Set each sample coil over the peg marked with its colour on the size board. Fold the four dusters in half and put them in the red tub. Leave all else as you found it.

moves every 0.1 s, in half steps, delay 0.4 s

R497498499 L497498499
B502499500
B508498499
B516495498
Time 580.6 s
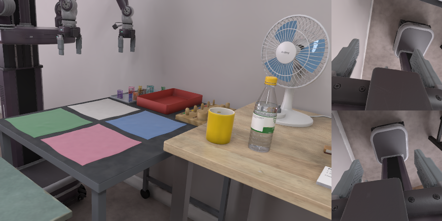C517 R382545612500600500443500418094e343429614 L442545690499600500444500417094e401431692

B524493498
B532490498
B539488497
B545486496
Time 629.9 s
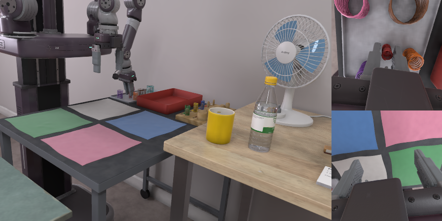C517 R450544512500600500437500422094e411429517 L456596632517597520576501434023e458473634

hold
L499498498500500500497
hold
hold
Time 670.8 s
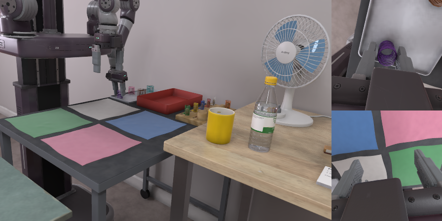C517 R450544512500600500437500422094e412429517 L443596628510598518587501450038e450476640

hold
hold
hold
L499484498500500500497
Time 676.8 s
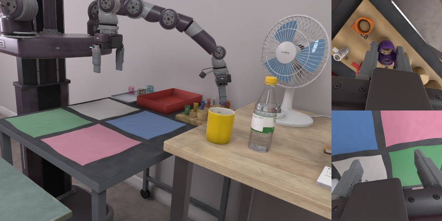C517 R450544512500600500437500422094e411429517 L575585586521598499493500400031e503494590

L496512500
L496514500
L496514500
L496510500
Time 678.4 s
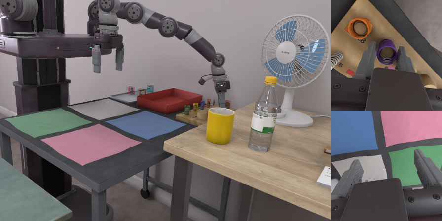C517 R450544512500600500437500422094e411429517 L575593586521598499493500400038e502502591

L497456499
L496458500
L496472500
hold
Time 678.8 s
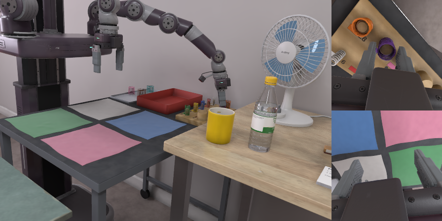C517 R450544512500600500437500422094e411429517 L575588586521598499493500400038e503498590

hold
hold
L491496513500498500500
L484496530500496500500
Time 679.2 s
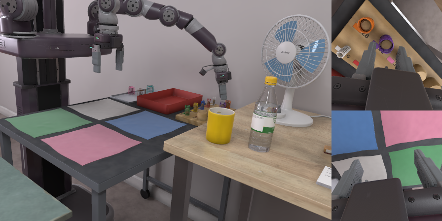C517 R450544512500600500437500422094e411429517 L575581586521598499493500400038e503490591

L477496547499492498500
L468494561501488497503
L457494575502484499500
L448494584500482500500
L443494587500482500500
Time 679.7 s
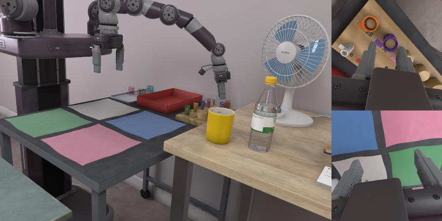C517 R450544512500600500437500422094e411429517 L574581589521598499495500400038e502488592

L439494587500480500500
L435494584500480500500
L431496582502480499500
L427496577503480501500
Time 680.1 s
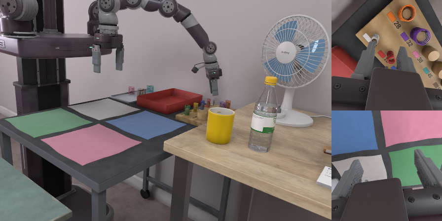C517 R450544512500600500437500422094e411429517 L565581605522598501506500400041e500479601

L423494575501480502503
L422494571500478500500
L417496567502478499500
L413496562503478501500
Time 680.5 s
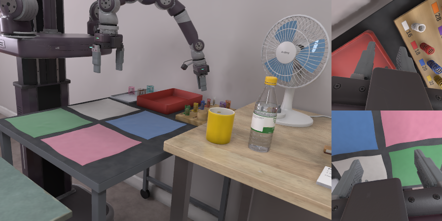C517 R450544512500600500437500422094e412429516 L552580623523597504521500402041e494471611

L410494557501478502500
L408494553500478500500
L405496548502478499503
Re499500498 L403496542502476499500e466476539
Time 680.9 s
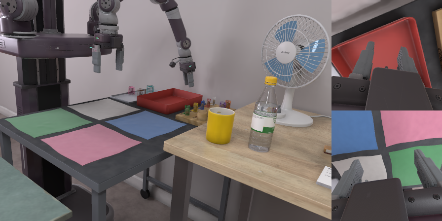C517 R450544512500600500437500422094e412429516 L535579639522597508536500407044e487464620

L399494540500476500500e463476539
L396494534500476500500e455482534
Re503498501 L394494529502474499500e451484531
L392494521503474501500
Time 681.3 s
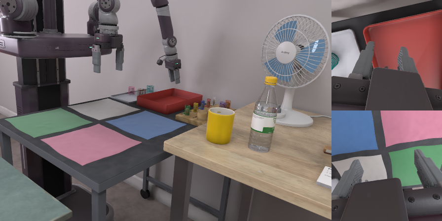C517 R450544512500600500437500422094e412429516 L515579650521597512551500414047e478459628

L392496512501474502504
L392496503501472502500
L394496495503472501500
L399500486503472501500
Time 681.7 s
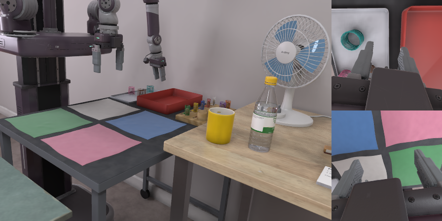C517 R450544512500600500437500422094e412428516 L493577657519597516567499425047e469454636

L408506482501474502500
L434522484501482502500
L463538489501490502500
L484538495500494500500
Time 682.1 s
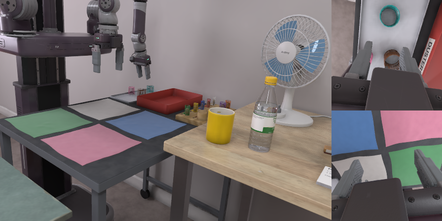C517 R450544512500600500437500422094e412429516 L470577658516597520580500440051e457451640

L495528498
L496512497
hold
L499498498
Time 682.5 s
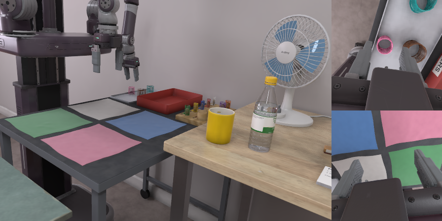C517 R450544512500600500437500422094e412429516 L456581654512597523588500452051e451456645

hold
L500500500
L500508500
L502518499
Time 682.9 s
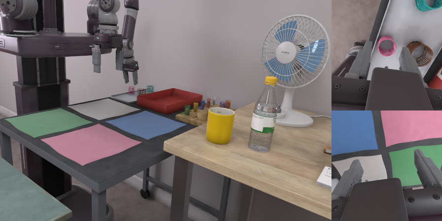C517 R450544512500600500437500422094e412428516 L455585654512597523588500453051e451460647

L502526499
L499530498
L499528498
L499524498
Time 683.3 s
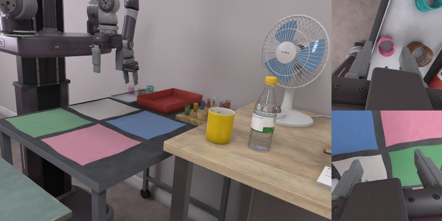C517 R450544512500600500437500422094e412428516 L455586654512597523588500453051e451461647

L499520498
L499514498
L497506499
hold
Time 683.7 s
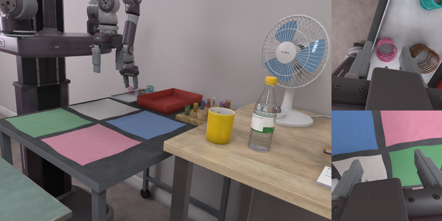C517 R450544512500600500437500422094e412428516 L456593654512597523588500453051e453468649

L499498498
L499498498502500499497
hold
L499498498500500500497
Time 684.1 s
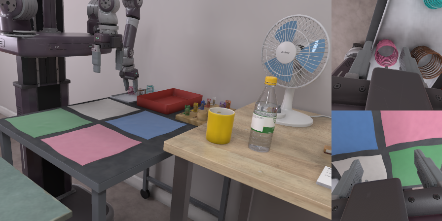C517 R450544512500600500437500422094e412428516 L456596654512597523588500453051e453472650

hold
L498498501500500500497
hold
L499498498500500500497
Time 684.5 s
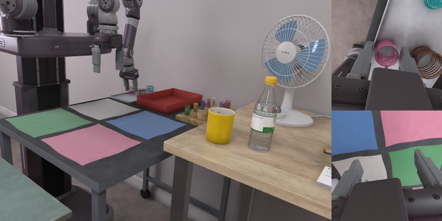C517 R450544512500600500437500422094e412428516 L456596654512596523588500453048e453472650

hold
L499498498500500500497
hold
L498500501500500500497
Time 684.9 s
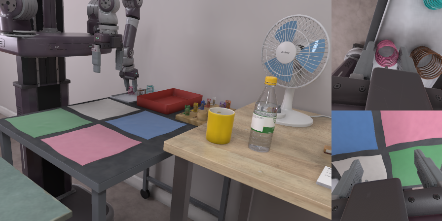C517 R450544512500600500437500422094e412428516 L455596654512597523588500453042e453472650

hold
hold
L499498498
hold
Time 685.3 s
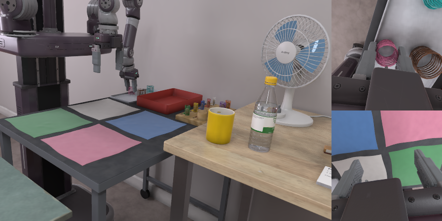C517 R450544512500600500437500422094e412428516 L456596654512597523588500453037e453472650

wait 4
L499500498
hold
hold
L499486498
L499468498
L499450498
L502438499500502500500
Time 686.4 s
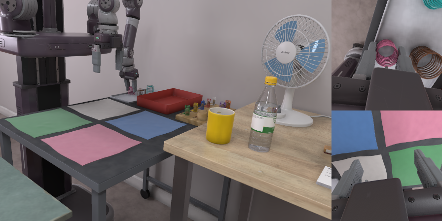C517 R450544512500600500437500422094e412428516 L456596654512597523588500453037e454472650

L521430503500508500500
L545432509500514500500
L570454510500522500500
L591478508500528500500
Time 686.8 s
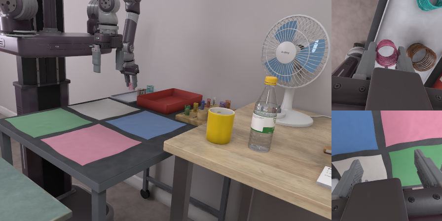C517 R450544512500600500437500422094e412429516 L456588654512597523588500453037e453465648

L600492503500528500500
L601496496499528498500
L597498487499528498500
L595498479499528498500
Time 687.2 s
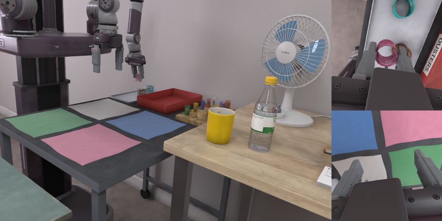C517 R450544512500600500437500422094e412429516 L467577656515597522582501442037e456452641

L596496474499528498500
L596496467499526498500
L592498460499526498500
L589498455499526498500
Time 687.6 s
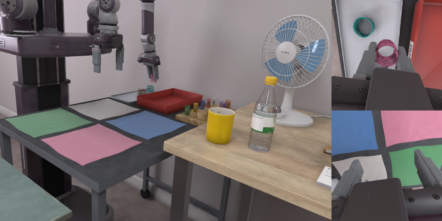C517 R450544512500600500437500422094e412428516 L489576655518597518568501426037e466452635

Re498500501 L585496450499524498500e531518460
L580496446502522499500e530516458
Re498502501 L578498441502522499500e541514461
L578498434499522498500e542514463
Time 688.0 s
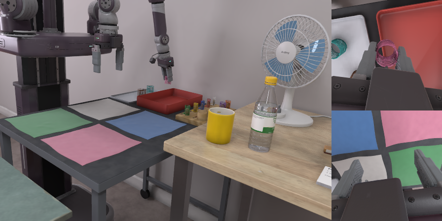C517 R450544512500600500437500422094e412428516 L510576648522597513552500414037e476454628

L574498429499522498500e537518459
L570498426499522498500e532520457
Re500502500 L567498424499522498500e527522455
L563498421499522498500
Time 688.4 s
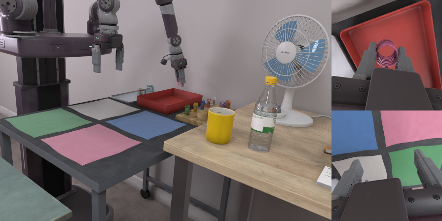C517 R450544512500600500437500422094e412429516 L527576637524597510536501407037e483457620

L560496418499522498500
L554498417499520498500
L551498414499520498500
L547498411500520500500
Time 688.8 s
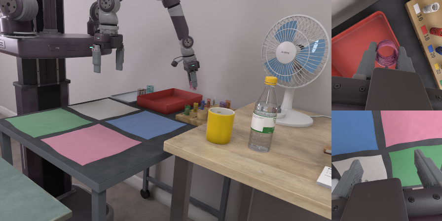C517 R450544512500600500437500422094e411429517 L543576621525597506521501402037e490461611

L543498409500520500500
L539498409499520498500
L534500411497520499500
L530502413497518499500
